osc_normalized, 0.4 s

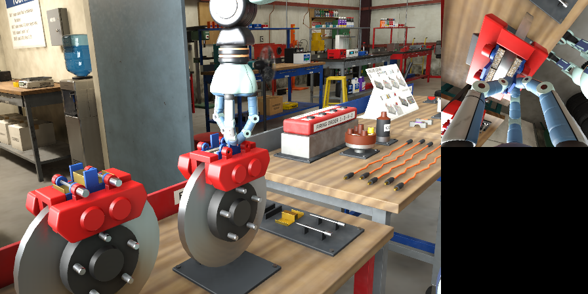R 411 199 1041, 2 3 -100, -100 -8 -2, 0, tips 0 -11 146, 6 4 144, -4 4 145. Base. Camera -156 696 1226, 75 -61 -26, -64 -77 -5

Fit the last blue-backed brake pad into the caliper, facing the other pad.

[0.000, -0.003, -0.033, 0.000, 0.000, 0.000, 1.00, 0.000, -0.057, 0.038, 0.063, 0.041, 0.053, -0.062, 0.040, 0.065, 0.000, 0.000, 0.000]
